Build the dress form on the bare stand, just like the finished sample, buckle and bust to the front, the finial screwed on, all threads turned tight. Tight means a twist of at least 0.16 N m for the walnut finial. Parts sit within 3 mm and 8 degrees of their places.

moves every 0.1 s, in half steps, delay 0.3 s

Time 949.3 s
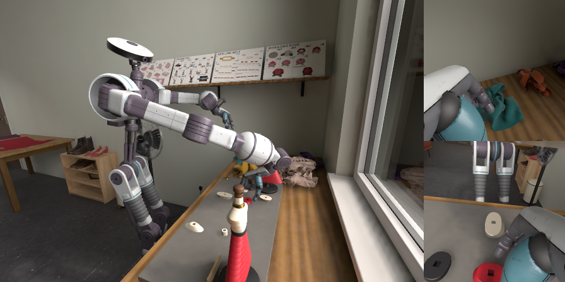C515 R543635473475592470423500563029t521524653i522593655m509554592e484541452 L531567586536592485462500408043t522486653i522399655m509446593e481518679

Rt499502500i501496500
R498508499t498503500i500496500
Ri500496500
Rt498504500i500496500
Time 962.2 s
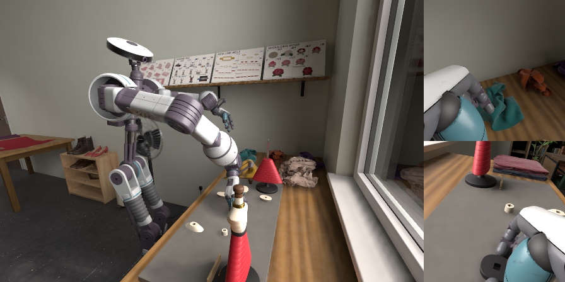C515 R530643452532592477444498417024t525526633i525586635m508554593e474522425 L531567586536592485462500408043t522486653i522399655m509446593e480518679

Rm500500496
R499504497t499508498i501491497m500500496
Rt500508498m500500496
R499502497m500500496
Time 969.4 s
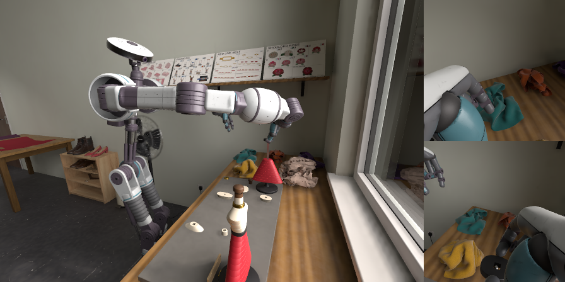C515 R576570505468591527540487591021t526529633i525586636m509555579e480509433 L531567586536592485462500408043t522486653i522399655m509446593e480518679

R500558500
R500568500
R500570500e505532513
R499564502e505528513
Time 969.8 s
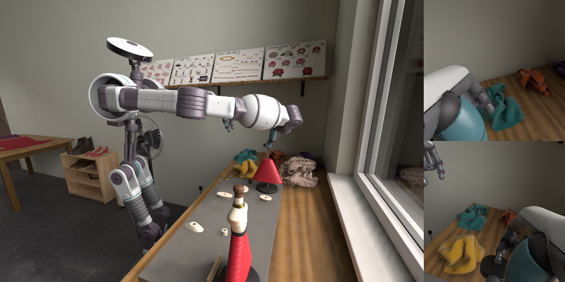C515 R575577505468591527540487591021t526529633i525586636m509555579e481513434 L531567586536592485462500408043t522486653i522399655m509446593e480518679

R500552500
R500538500
R500528500
R500514500
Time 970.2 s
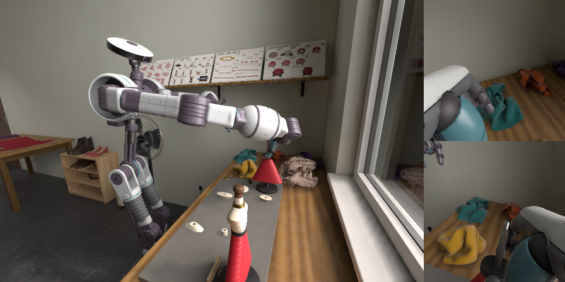C515 R575592505468591527540487591021t525529633i525586635m509555579e482520437 L531567586536592485462500408043t522486653i522399655m509446593e480518679

Rt499503499i501495499
Rt499504498
Rt499505498i501493498
Rm500501500
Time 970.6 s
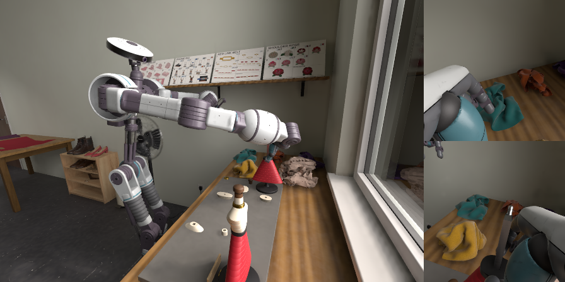C515 R575596505468591527540487591021t526529634i525586635m509555579e482523438 L531567586536592485462500408043t522486653i522399655m509446593e480518679

Rt500502503i500497504m500500501
Rt500492514i497513517m500499504
Rt497474520i496534519m500500507
Rt495463514i497540510m500500507
Rt499469504m500500508
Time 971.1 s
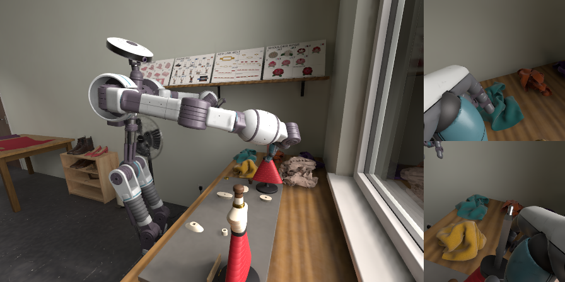C515 R575596505468591527540487591022t525529634i525586636m508556579e482523438 L531567586536592485462500408043t522486653i522399655m509446593e480518679

Rt499483498m500500507
Ri501502499m500500505
Rt499497499i500501500
hold
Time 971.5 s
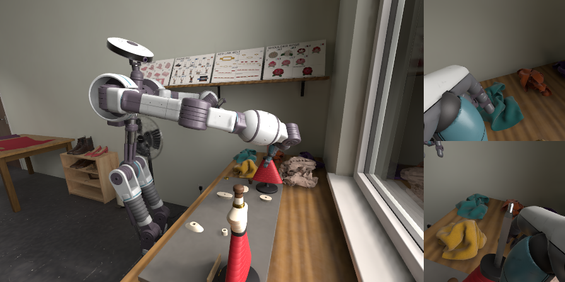C515 R576597505468591527540487591077t522493654i521627653m508555588e482523438 L532567586536592485462500408043t522486653i522399655m509446593e481518679

Rt500507502i500498501
R500500500t500511502i500493502
R500498500t500513501i500489501
Rt500512500i500490500
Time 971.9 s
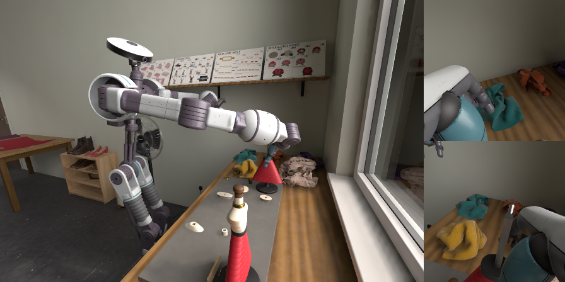C515 R575597505468591527540487591085t522486652i522628653m508555593e482523438 L531567586536592485462500408043t522486653i522399655m509446593e480518679

R500496500t500510500i500492499
R508492497t500510500i500492500
R514486493t500510500i500491500
R522482491t500510500i500490500
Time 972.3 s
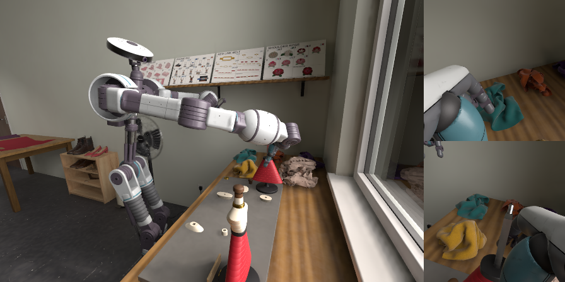C515 R575596505468591527540487591064t522501653i522616655m508555593e482523438 L531567586536592485462500408043t522486653i522399655m509446593e480518679

R524482487t500510500i500490500
R526482479498504499500t500499500i499500500
R526486468496506498500t500503500i500496500m500500499
R522494453495508497500t500499500i500499500m500499500
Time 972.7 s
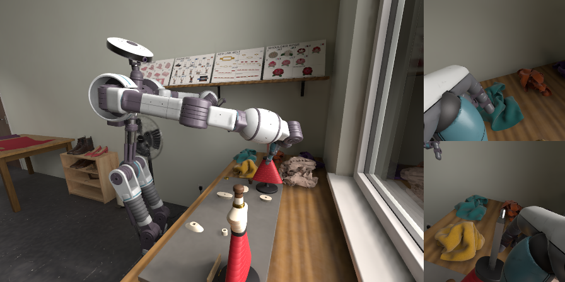C515 R578594503468591527540487591046t522513654i522605655m508555593e483523441 L531567586536592485462500408043t522486653i522399655m509446593e480518679

R518506440495510497500t499504500i500496500
R508520428493514497500t500502500i500497500
R495532427493516497500t500507499i501492499m500500497
R481546429494518495500t500501500i500498500m500501500
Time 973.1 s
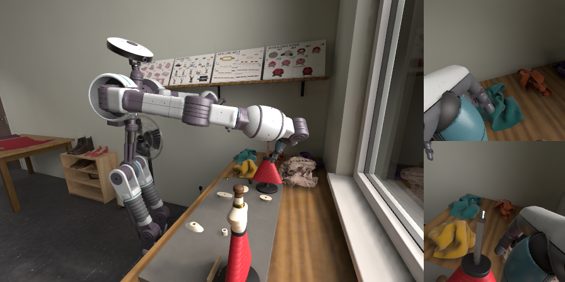C515 R583591497470592526543488590040t522517654i522600655m508555592e485522443 L531567586536592485462500408043t522486653i522399655m509446593e480518679

R474558434494518495500t500503500i500496500
R467564449494516495500t500499500i500502500m500500502
R464562463493514497500t500499500i500501500
R466558477495510497500
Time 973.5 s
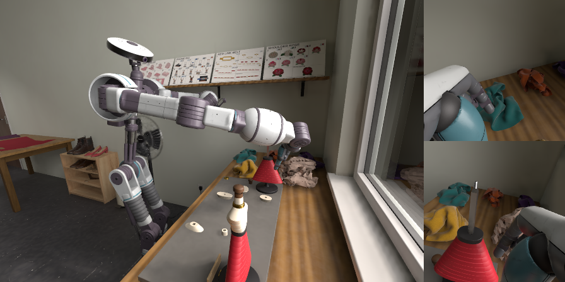C515 R583597483475593525552491585032t522522653i522594654m509554591e479522433 L531567586536592485462500408043t522486653i522399655m509446593e480518679

R472550484496508500500
R476548491496504500500
R476550491496502500500
R473556496496500503500
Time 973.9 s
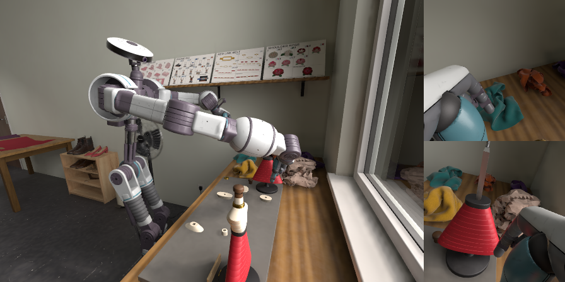C515 R576610474479595523560494580034t521521653i522595655m509554593e471525421 L531567586536592485462500408043t522486653i522399655m509446593e480518679

R475558497
R479556503497500501500
R480554504496500503500
R485542508496500503500
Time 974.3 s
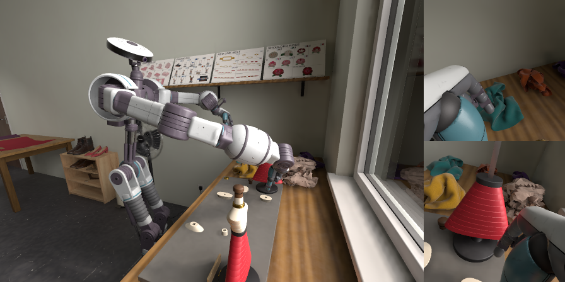C515 R571621472479596521562497579034t521520653i522595655m509554593e468528419 L531567586536592485462500408043t522486653i522399655m509446593e480518679

R492526507e506502510
R497514505497500501500e505498507
Re503498504
hold
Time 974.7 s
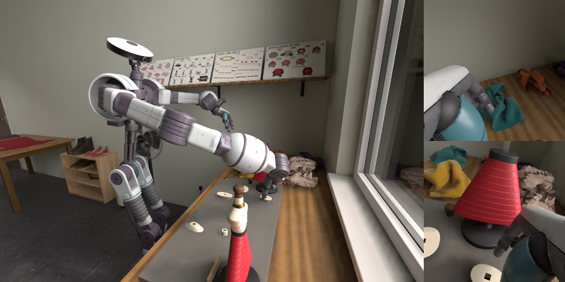C515 R567631473477595519562499579034t521520653i522595655m509554593e467533419 L531567586536592485462500408043t522486653i522399655m509446593e480518679

R500500500
hold
hold
R501504498500498500500
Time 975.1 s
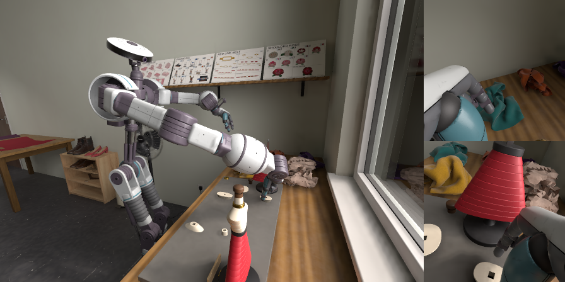C515 R567633474476596518562501579034t521520653i522595655m509554593e468533420 L531567586536592485462500408043t522486653i522399655m509446593e480518679

R500506496500496500500
R499516497500496500500
R500524500
R500526500
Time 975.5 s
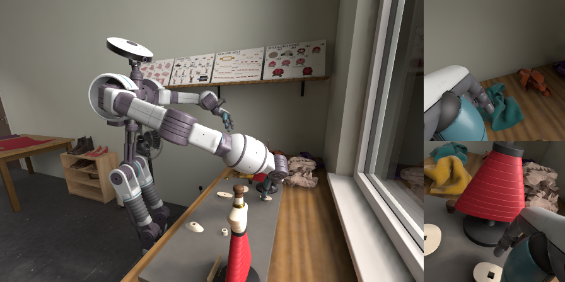C515 R567633474477596518561500579034t521520653i522595655m509554593e468533421 L531567586536592485462500408043t522486653i522399655m509446593e480518679

R501518498
R500510500
Ri499501500
hold
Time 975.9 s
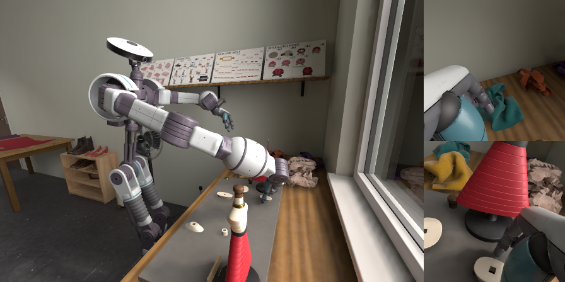C515 R567637473476596517560500580034t521520653i522595655m509554593e469536423 L531567586536592485462500408043t522486653i522399655m509446593e480518679

hold
Rt499502500i499499500
Rt500505500i500495500
hold
hold
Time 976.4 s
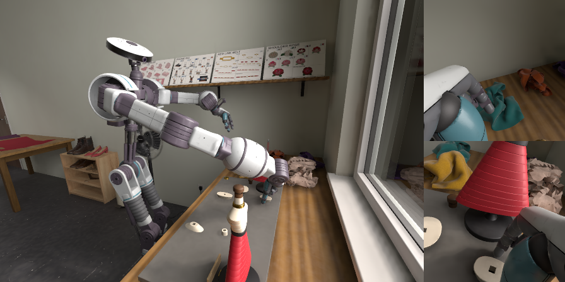C515 R567637473476596517560500580034t522520653i522595655m509554593e469536423 L531567586536592485462500408043t522486653i522399655m509446593e480518679

Ri500494500
R498508499t499506500
hold
Rt500506500i501493500
Ri501493499
Rt500506499i501492499
Rt499506499i500492499
